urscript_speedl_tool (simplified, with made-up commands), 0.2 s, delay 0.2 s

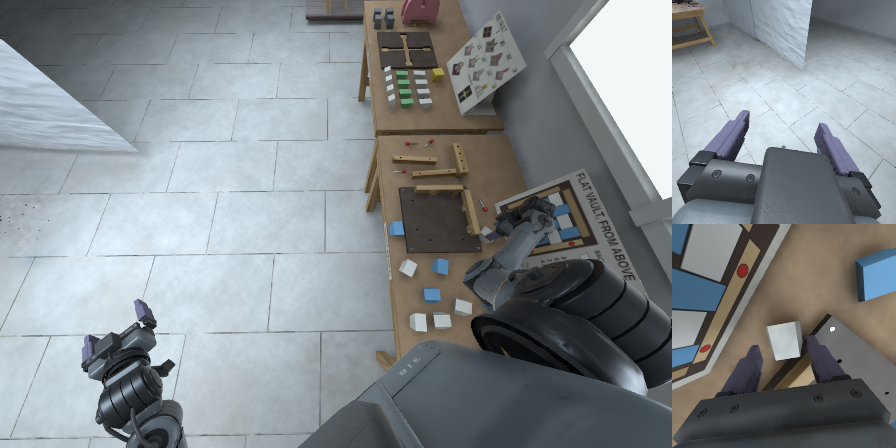R 645 862 304, 0 100 0, -69 0 -72, 63. L -508 569 -25, -72 44 55, 66 17 73, 94. Base. Head -36 69. Camera 926, 0 93 36, 100 0 0

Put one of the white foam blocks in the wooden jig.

right: speedl(in_tool([0.001, 0.001, 0.039, -0.01, 0.00, 0.00]), a=5)
right: rq_move(193)
left: speedl(in_tool([0.000, 0.000, 0.000, 0.00, 0.00, 0.00]), a=5)
left: rq_move(0)
set_base([0.000, 0.000, 0.00])
set_head([0.00, 0.00])
